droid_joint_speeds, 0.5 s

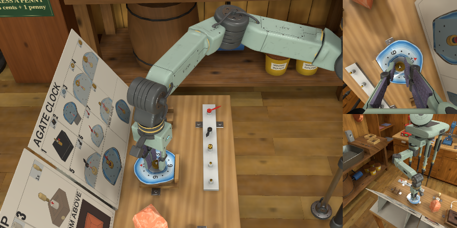R joints -7 102 -88 75 -79 95 -1, 654 427 54, 0 0 -100, 99 -12 0, 22. Torso joints 619. Camera 347 964 899, 29 -62 -73, -93 -37 -5

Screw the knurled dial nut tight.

[0.00, 0.09, -0.12, 0.00, 0.12, -0.09, 2.10, 1.00, 0.000]
